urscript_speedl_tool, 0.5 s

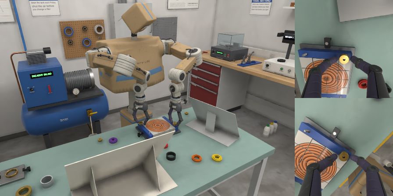R -48 669 1112, 0 100 0, -88 0 47, 33, tips 0 -25 146, 0 24 147. L 160 669 1100, 0 100 0, 58 0 -82, 33, tips 0 25 146, 0 -24 147. Base. Camera 728, -1 41 91, 100 1 0

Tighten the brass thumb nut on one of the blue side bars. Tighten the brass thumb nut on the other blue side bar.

speedl(in_tool([0.001, 0.001, 0.002, 0.00, 0.00, -2.21]), a=5) # right
rq_move(188) # right
set_thumb([0.000, 0.000, 0.000]) # right
set_index([0.000, 0.000, 0.000]) # right
speedl(in_tool([0.001, 0.001, 0.002, 0.00, 0.00, -2.21]), a=5) # left
rq_move(189) # left
set_thumb([0.000, 0.000, 0.000]) # left
set_index([0.000, 0.000, 0.000]) # left
set_base([0.000, 0.000, 0.000])
